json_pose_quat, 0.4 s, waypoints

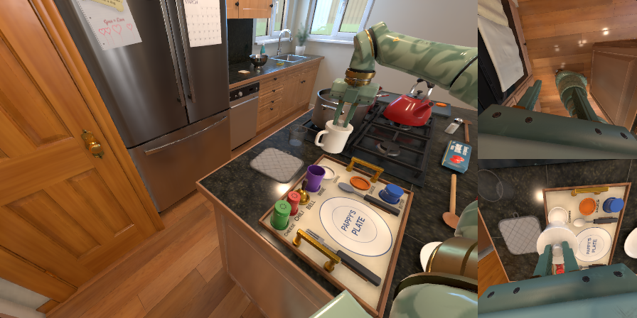R 448 -558 245, -1 0 -100, -87 -49 1, 20. L 408 293 249, 0 0 -100, 1 -100 0, 60. Base. Head -26 39. Camera 130 -38 509, 70 -34 -63, -44 -90 0
{"right": {"position": [0.448, -0.558, 0.245], "rotation": [0.002, 0.863, -0.505, -0.005], "gripper": 0.020}, "left": {"position": [0.408, 0.293, 0.249], "rotation": [0.000, 1.000, 0.005, -0.001], "gripper": 0.060}, "base": [0.000, 0.000, 0.000], "head": [-0.457, 0.681]}

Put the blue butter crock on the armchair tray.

{"right": {"position": [0.457, -0.617, 0.184], "rotation": [0.008, 0.820, -0.572, -0.003], "gripper": 0.000}, "head": [-0.446, 0.681]}
